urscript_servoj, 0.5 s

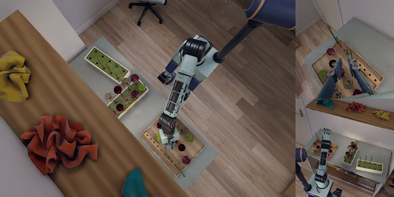R joints 1 32 22 86 17 38 -52, 646 263 235, 32 47 -82, 82 -57 0, 22. Torso joints 302. Base. Camera 647 80 1260, -13 -12 -98, -66 75 0
servoj([0.0182, 0.5595, 0.3775, 1.4986, 0.3035, 0.6610, -0.9035])
rq_move(215)
set_torso([0.302])
set_base([0.000, 0.000, 0.0000])

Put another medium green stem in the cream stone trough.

servoj([-0.2148, 0.7821, 0.2919, 1.2263, 0.2051, 0.6414, -0.7254])
set_base([0.000, 0.000, -0.0002])
